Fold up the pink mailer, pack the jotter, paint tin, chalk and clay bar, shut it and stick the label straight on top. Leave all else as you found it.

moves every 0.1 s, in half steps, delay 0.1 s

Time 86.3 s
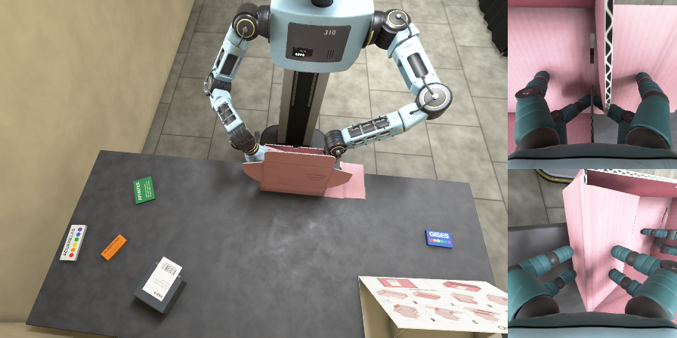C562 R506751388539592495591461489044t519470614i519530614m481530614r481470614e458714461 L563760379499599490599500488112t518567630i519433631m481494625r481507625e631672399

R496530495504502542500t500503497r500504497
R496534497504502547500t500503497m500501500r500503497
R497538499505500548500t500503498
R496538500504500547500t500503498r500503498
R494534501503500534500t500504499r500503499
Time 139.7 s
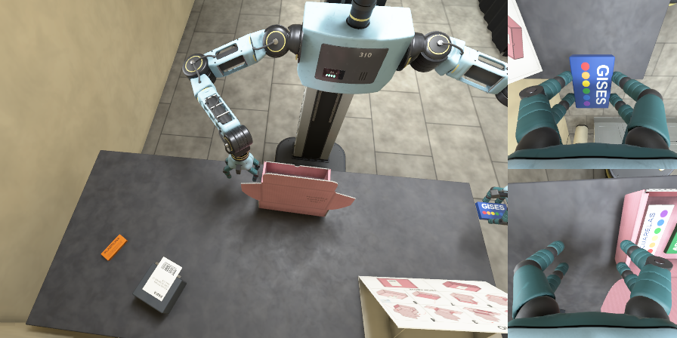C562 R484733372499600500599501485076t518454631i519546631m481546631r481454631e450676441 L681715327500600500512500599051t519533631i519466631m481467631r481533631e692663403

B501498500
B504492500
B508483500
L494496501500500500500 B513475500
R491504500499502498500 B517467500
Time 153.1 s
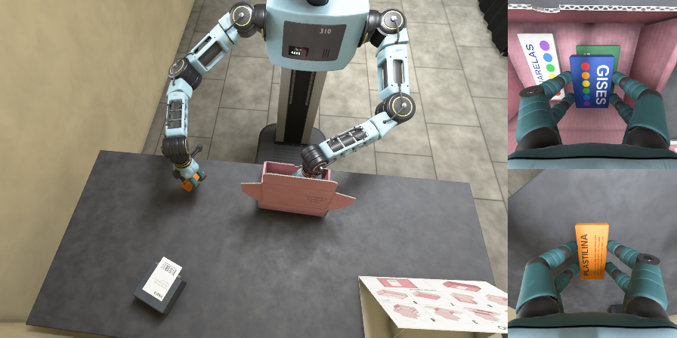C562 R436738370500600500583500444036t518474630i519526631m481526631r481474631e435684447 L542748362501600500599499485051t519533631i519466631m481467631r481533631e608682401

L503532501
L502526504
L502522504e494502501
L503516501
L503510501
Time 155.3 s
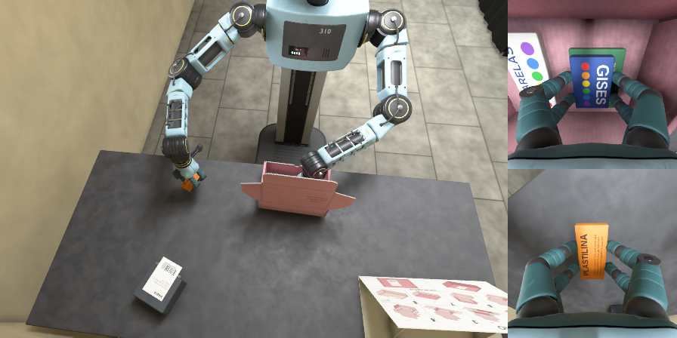C562 R437738370500600500584500446035t518474630i519525630m481525631r481474631e435684447 L543756362500600500599500485051t519533631i519466631m481467631r481533631e607685402

R584484520500466500500 L502496504t500504500i500496500m500496500r500504500
R602488510500476500500 L499482503t500509500i500491500m500491500r500509500
R616490503502484499500i500490497 L496460502t500509500
R632492498502488499500 L493434503t500505500i500495500m500495500
R641492496502490499500 L488412508
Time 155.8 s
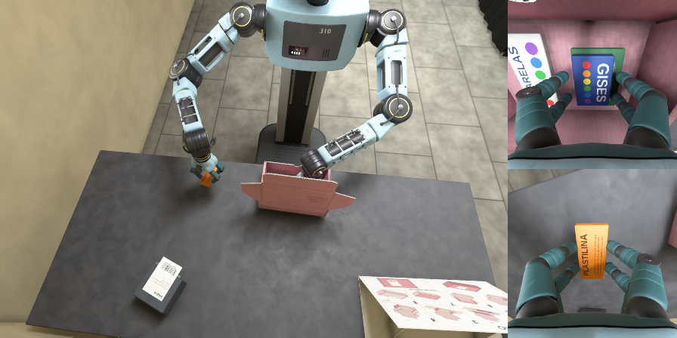C562 R455735373500600500594500467036t518474630i519525630m481525631r481474631e436686447 L542753362501600500599499485067t519541631i519459631m481459631r481541631e607684401

R650492494499490498500 L488392508498502501500
R654494494499490498500 L493380510501506502500
R655494491499490498500 L517372503501512502500
R653494492500492500500 L544370495501516502500e541446489
R646494491500492500500 L573374486498520501500e559444494
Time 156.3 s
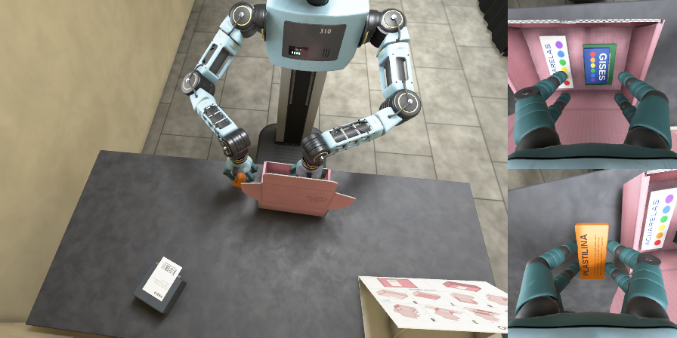C562 R486734370500600500597500474036t518474630i519526630m481526631r481474631e448690436 L541731364500600500598500482070t519543631i519457631m481458631r481543631e610676399

R637494491500490500500 L589380483498522501500e566446500
R622496491499490498500 L592394479498522501500e564452505
R603496494499490498500 L583410479501524502500
R580496496499492498500 L566434480501534502500
R556500498497492499500 L546454481499544503500
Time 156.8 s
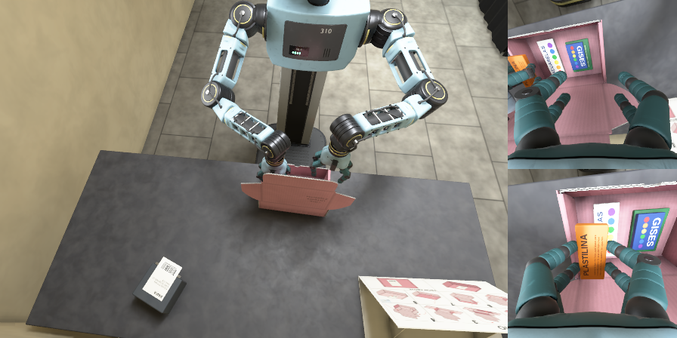C562 R514734367500600501598500480036t518474630i519526630m481526631r481474631e466691426 L557707359498600498594501467070t519543631i519457631m481458631r481543631e623666398

R530514499499494498500 L531468481497554504500
R510532498 L524474480495560504500
R494562496500498500500 L520476477495562504500
R489582496 L519480475495562504500
R489582496 L516482473495564504500
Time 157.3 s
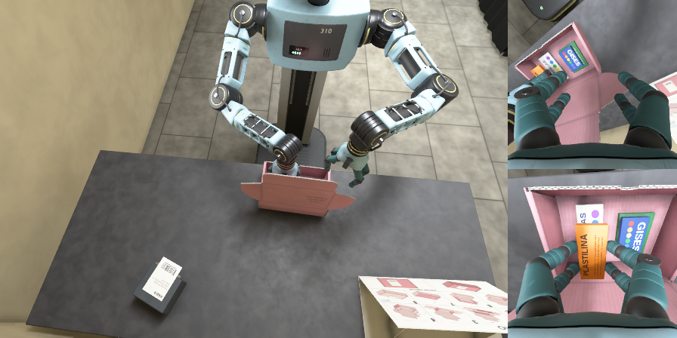C562 R520740366500600501599500484036t518474630i519526630m481526631r481474631e472693425 L565699354494600498572503431070t519543631i519457631m481458631r481543631e628662400

R493570499 L515482471495564504500
R496552500 L512484468496564506500
R499540503 L509486467496562506500
R499528503 L508490465495562504500
R499518503 L505492464495564504500
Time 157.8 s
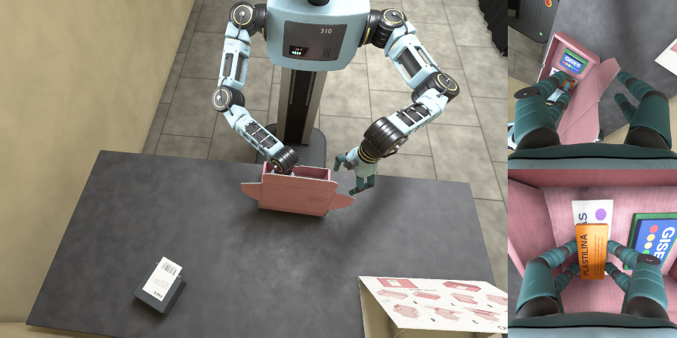C562 R519753365500600501599500485036t518474630i519526630m481526631r481474631e473696426 L567696347489599500537504407070t519543631i519457631m481458631r481543631e627661399

L502494462494564505500
R499502503 L498494463494560505500
L497496475495542504500
hold
L499498498498508501500
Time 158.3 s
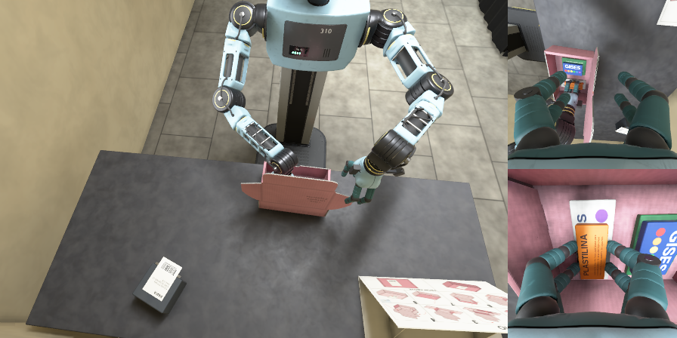C562 R519756365500600500599500485036t518474630i519526630m481526631r481474631e473696427 L568695339486599503493502400070t519543631i519457631m481458631r481543631e620659397

hold
hold
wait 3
R501498502
R502498504 L497498504
hold
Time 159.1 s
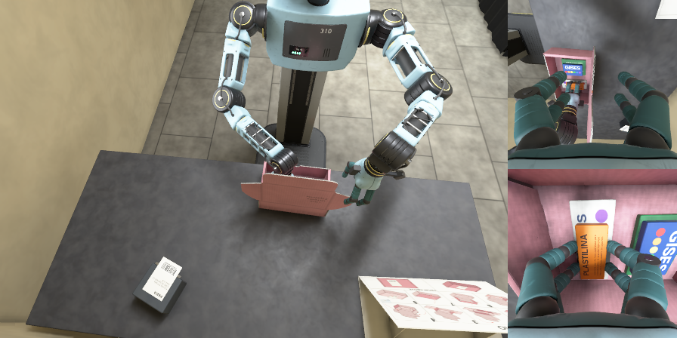C562 R519755365500600500599500485036t518474630i519526630m481526631r481474631e473696427 L567695339486599502491501400070t519543631i519457631m481458631r481543631e620659397

hold
hold
Rt500505499i500492498m500492498r500508498 Lt500494500i500505500m500506500r500495500
Rt500502500i500497500m500497500r500503500 Lt500488500i500511500m500512500r500489500
Rt500499500i500501500m500501500r500499500 Li500511500r500489500
Rt500497500i500503500m500503500r500497500 Lt500498500i500504500m500504500r500496500
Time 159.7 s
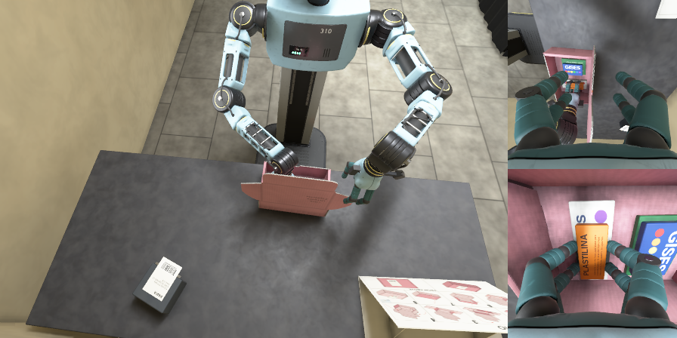C562 R520755365500600500599500485036t518474631i519526630m481526631r481474631e473696427 L567695339486599502491501400060t519537631i519461631m481462631r481539631e620659397

Rt500495500i500505500m500505500r500495500 Lt500494499i500510498m500509498r500490498
Rt500490500i500510500m500510500r500490500 Lt500498500i500502500m500502500r500498500
Rt500492500i500508500r500492500 Lt500494499i500507499m500507499r500493499
Rm500506500 Lt500501500i500499500m500498500r500501500
Li500499500m500498500r500501500
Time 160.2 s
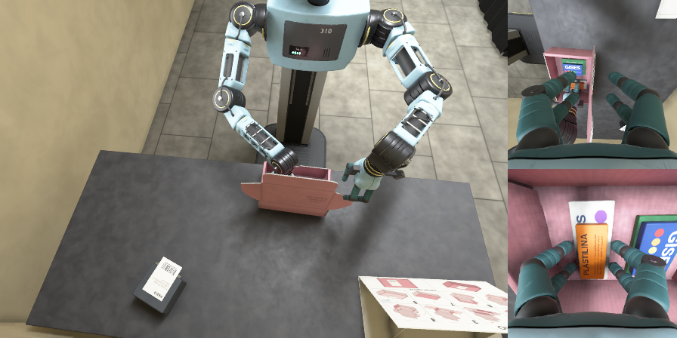C562 R520755366500600500599500485054t518464631i519534631m481535631r481465631e473696427 L567695339486599502491501400043t519529631i519471631m481471631r481530631e620659397

hold
hold
hold
R499496503
R501480502
R505456502
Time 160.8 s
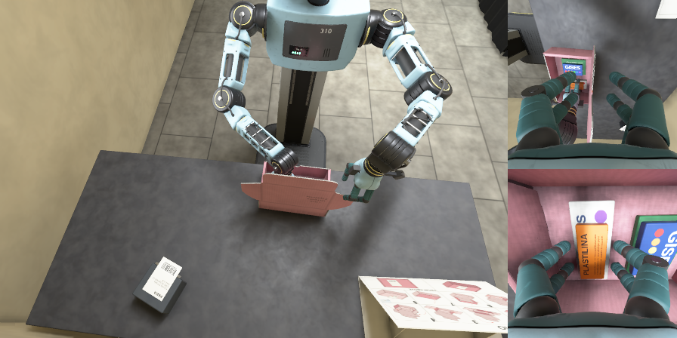C562 R520755366500600500599500485057t518463631i519536630m481537631r481463631e473696427 L567695339486599502491501400045t519530631i519470631m481470631r481530631e620659397

R512426503
R516402506
R512384507500496500500e492462477
R502372508500492500500 Le496490497
R470366507499486498500e460438477
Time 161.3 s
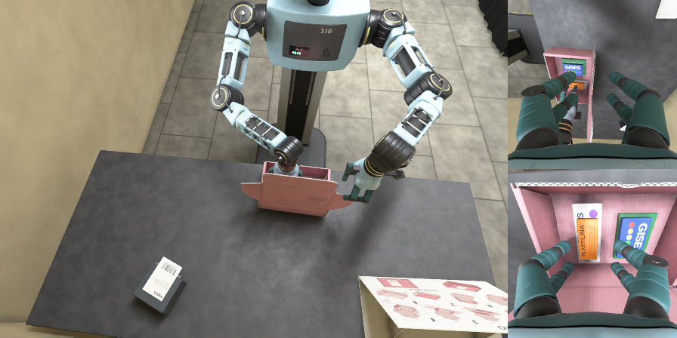C562 R522737366500600500599500486057t518463631i519536630m481537631r481463631e472692424 L567695339486599503491501400045t519531631i519470631m481470631r481530631e620659397

R441364506499480498500e432414481
R411370504499478498500e409394490
R400380503499476498500e407394504
R407402499499474498500e426418512
R423424496499468498500e447436514
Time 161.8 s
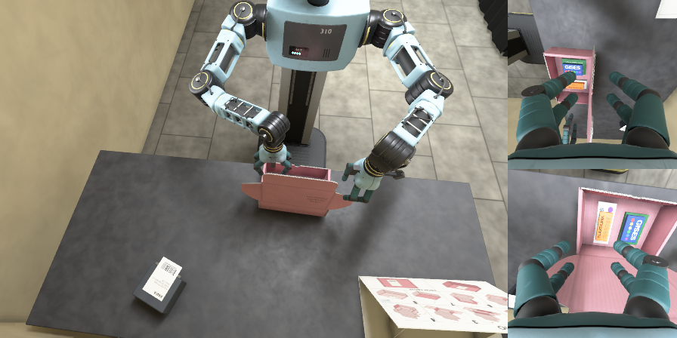C562 R508711367501600498600499500057t518463631i519536630m481537631r481463631e458675422 L567695339486599502491501400045t519531631i519470631m481470631r481530631e620658397

R441446492499458498500e465448510
R457460489498446496500e474462510
R465470486496438495500
R469474481496434495500
R473478480494432496500
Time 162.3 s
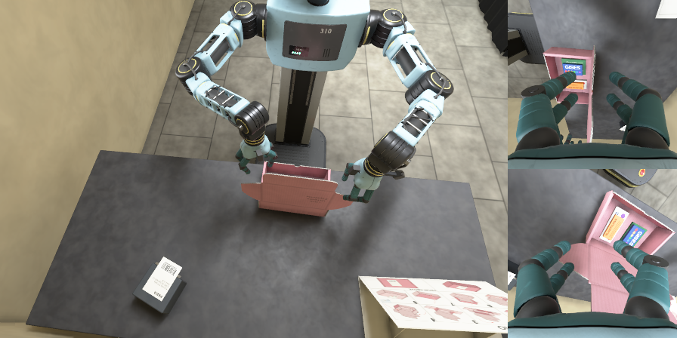C562 R496700364505600497592496540057t518463631i519536630m481537631r481463631e449664425 L567695339486599502491501400045t519531631i519470631m481470631r481530631e620658397

R474480477494432496500
R477482473494432496500
R477484471494432496500
R481488469494432496500
R483490468494432496500
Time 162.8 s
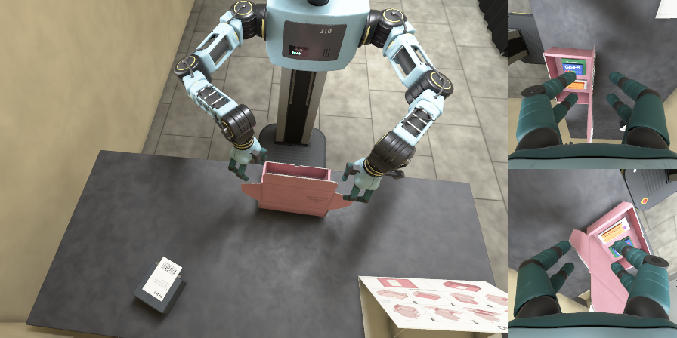C562 R491697359510600497565496576057t518463631i519536630m481537631r481463631e449662425 L567695339486599502491501400045t519531631i519470631m481470631r481530631e621658397

R488492464493434494500
R490494465494436496500
R493496477495454498500
R497498488
hold
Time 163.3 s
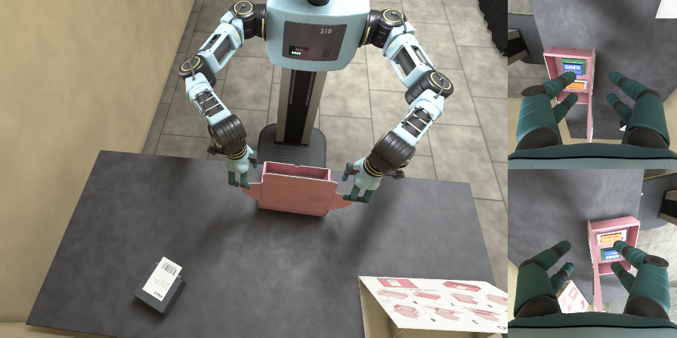C562 R489696352513599499527497596057t518463631i519536630m481537631r481463631e453660422 L567695339486599502491501400045t519531631i519470631m481470631r481530631e621658397

hold
hold
hold
R504516500t500505500i500495500m500495500r500505500 L498522501t500495500i500505500m500504500r500495500
R506532499 L496544500
R508546498497500499500t500505500m500495500r500505500 L495562498m500504500
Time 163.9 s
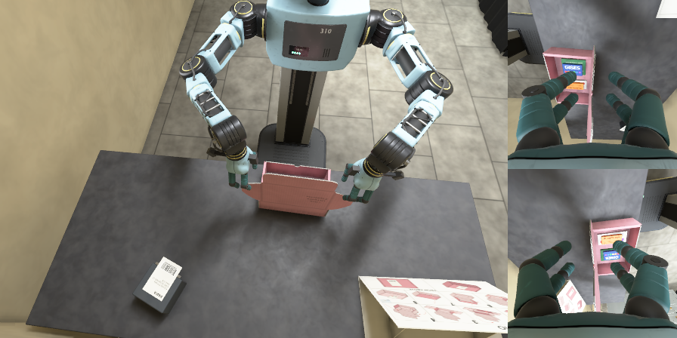C562 R489698351513599498526498597051t518466631i519533630m481534631r481466631e454661421 L567698339486599503491501400038t519527631i519473631m481472631r481527631e620659397

R510550498t500505500i500496500m500495500r500505500 L495566498497500499500t500496500i500504500m500504500r500495500
R508550498t500505500i500496500m500495500r500505500e504516498 L493566499t500496500i500504500m500504500r500495500
R510550498t500504500i500495500m500495500r500505500 L494562501t500496500i500504500m500504500
R510548498498502501500t500504500m500495500r500505500 L496544502498500501500t500496500i500504500m500504500r500496500
R508546498t500504500i500496500m500495500r500505500 Lt500496500i500504500m500504500r500496500
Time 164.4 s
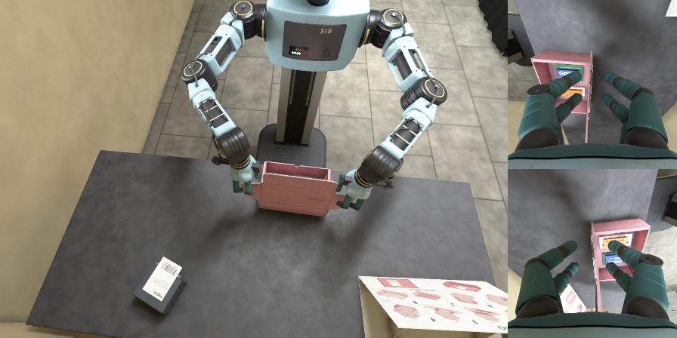C562 R491708350513599498526499597040t518472631i519528631m481528631r481472631e454665422 L566711338486599502491500400028t519522631i519478631m481477631r481522631e620664397

R506532499t500504500i500496500m500495500r500505500 Lt500496500i500504500m500504500r500496500
R503516501t500504500i500496500m500495500r500505500 L501500502t500496500i500504500m500504500r500496500
R501504502t500504500i500496500m500495500r500505500 Lt500496500i500504500m500504500r500496500
Rt500504500i500496500m500495500r500505500 Lt500496500i500504500m500504500r500496500
Rt500504500i500496500m500495500r500505500 Lt500496500i500499500m500504500r500496500
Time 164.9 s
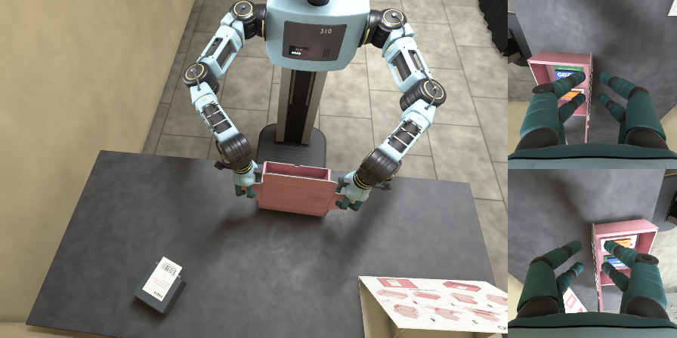C562 R492713349513599497526500596027t518479631i519522631m481520631r481480631e455667422 L565712338486599501491500400015t519515631i519484631m481483631r481515631e620665398

Rt500504500i500496500m500495500r500505500 Lt500496500m500504500r500496500
Rt500504500i500496500m500495500r500505500 Lt500496500m500504500r500496500
Rt500504500i500496500m500495500r500505500 Lt500496500m500504500r500498500
Rt500504500i500496500m500495500r500505500 Lt500496500m500504500r500502500
Rt500504500m500495500r500505500 Lt500496500m500504500
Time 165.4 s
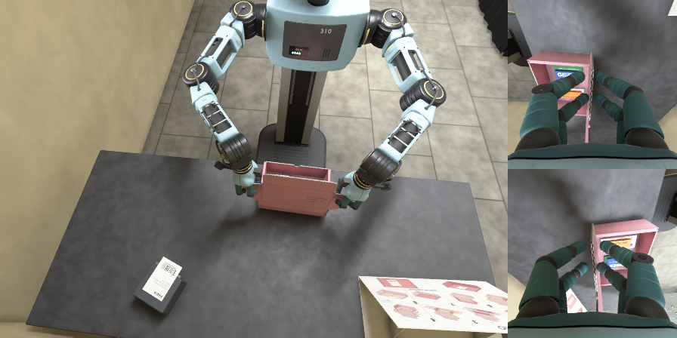C562 R492713349513599497526500596016t518485631i519517630m481514631r481486631e455667422 L565712338486599501491500400011t519509631i519482631m481488631r481511631e620665398

Rt500504500i500496500m500495500r500505500 Lt500496500m500505500
Rt500504501m500499500r500505500 Lt500498499i500505499m500505498r500495498
Rt500504501i500496501m500501500r500505500 Lt500493496i500514495m500513494r500485494
Rt500505500i500496501r500505500 Lt500488492i500522490m500520488r500478489
Rt500500499i500496501 Lt500487493i500519491m500521488r500481490
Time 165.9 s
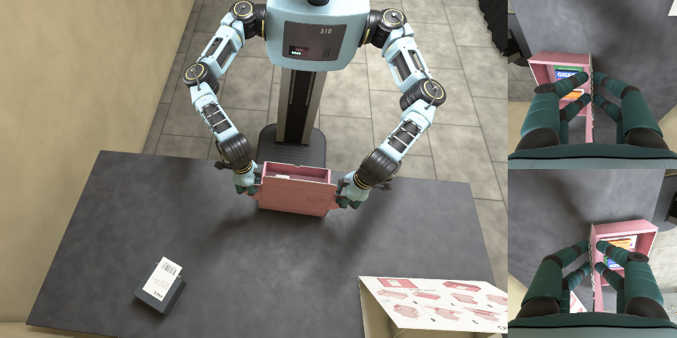C562 R492713349513599497526500596006t518491632i519512631m481512631r481493631e455667422 L565713338486599501491500400000t519505630i519490629m481492630r481507628e620665398

Ri500495500 Lt500489494i500514493r500484491
Rt500498500i500494500r500501500 Lr500484492
Rt500504499i500495498m500494498r500505498
Rt500510496i500487493m500485493r500515492
Rt500515493i500480488m500478489r500523487
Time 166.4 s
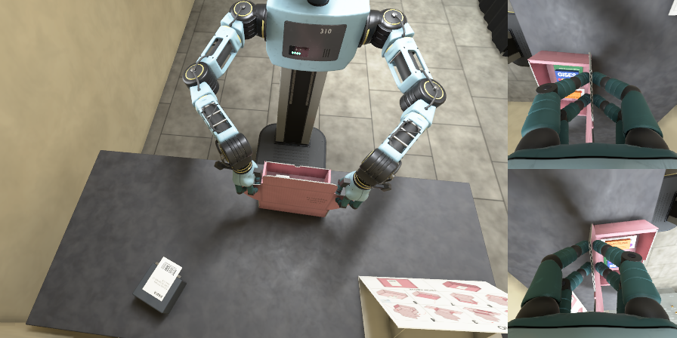C562 R492713349513599497526500596000t518491631i519507631m481511631r481495631e454667422 L565713338486599501491500400000t519505629i519491628m481492630r481506628e620666398

R502500504t500515492i500478486m500477487r500524485
Rt500514493r500523486 L502496504
hold
Ri500479487m500478488
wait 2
R502498508500516500500 L501498506500484500500
R504498514500532500500 L501498513500468500500
R506498517500544500500 L500498518500454500500
